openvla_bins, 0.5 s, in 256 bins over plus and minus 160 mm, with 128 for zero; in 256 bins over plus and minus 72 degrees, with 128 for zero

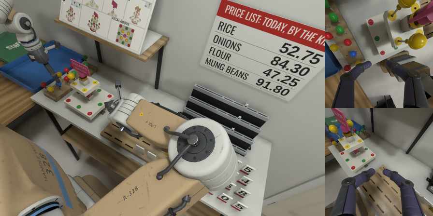R -166 -26 702, -27 -19 94, 96 -13 25, 17, tips 0 -17 146, 0 17 146. L -466 -133 781, 9 65 76, 65 54 -53, 35, tips 0 26 146, 0 -25 147. Base. Camera 1617, 12 -62 -77

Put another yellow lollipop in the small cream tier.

128 128 128 128 128 128 35 128 128 128 128 128 128 76 147 185 142 133 154 70 128 128 128 128 128 128 128 128 128
